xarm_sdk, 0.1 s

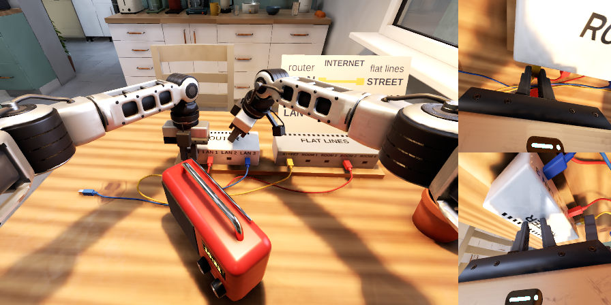R 634 38 854, 28 40 -87, -92 38 -12, 22. L 545 154 812, -17 -1 -99, 5 -100 0, 14. Base. Camera 122 7 1223, 76 7 -65, 9 -100 0
right.set_servo_cartesian([634.0, 37.6, 853.9, -172.5, 28.1, -109.1])
right.set_gripper_position(167)
left.set_servo_cartesian([544.5, 154.3, 811.9, 179.9, 9.9, 2.6])
left.set_gripper_position(107)
base.move(0.0, 0.0, 0.0)

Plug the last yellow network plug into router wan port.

right.set_servo_cartesian([634.0, 37.7, 843.0, -172.5, 27.5, -109.2])
right.set_gripper_position(169)
left.set_servo_cartesian([551.5, 154.9, 810.9, 179.9, 9.9, 2.6])
left.set_gripper_position(0)
base.move(-0.1, 0.0, 0.0)
